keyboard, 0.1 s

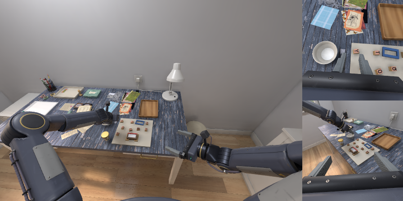R 114 525 320, -75 34 57, 62 6 78, 110. L -268 677 598, 8 77 63, 99 -1 -12, 32. Camera 795, 0 65 76, 100 0 0

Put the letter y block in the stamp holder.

L> d6 f17 w14 k3 q3
